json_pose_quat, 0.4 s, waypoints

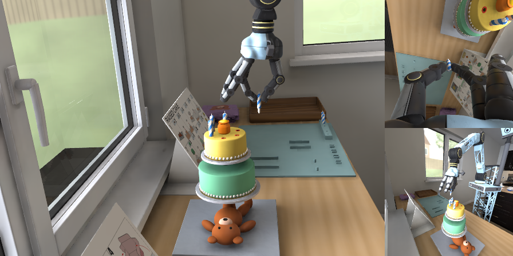R 672 373 1109, 8 5 -100, 84 53 9, 7, tips 0 -17 176, 30 103 173, 0 13 178, -30 97 176. Camera 235 1447 1398, 51 -81 -31, -86 -51 -9
{"arm": {"position": [0.672, 0.373, 1.109], "rotation": [0.021, 0.482, 0.875, 0.042], "gripper": 0.007, "thumb": [0.000, -0.017, 0.176], "index": [0.030, 0.103, 0.173], "middle": [0.000, 0.013, 0.178], "ring": [-0.030, 0.097, 0.176]}}

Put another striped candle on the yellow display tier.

{"arm": {"position": [0.679, 0.514, 1.151], "rotation": [0.019, 0.462, 0.886, 0.044], "gripper": 0.000, "thumb": [0.000, -0.011, 0.173], "index": [0.030, 0.108, 0.170], "middle": [0.000, 0.002, 0.174]}}
